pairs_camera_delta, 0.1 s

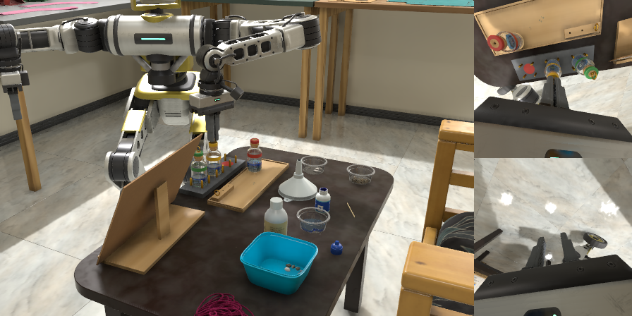R -610 -124 1352, 0 92 39, -45 -35 82, 30. L -64 -58 1307, 1 92 40, -78 26 -58, 2. Base. Camera 586, -1 -92 -39

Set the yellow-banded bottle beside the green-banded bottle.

R: position x=+0 y=+0 z=+0 | L: position x=+0 y=+1 z=+0 rotation rx=+0.1 ry=+0.0 rz=+0.0 grip=-2 | base forward=+0 left=+0 turn_left=+0.0
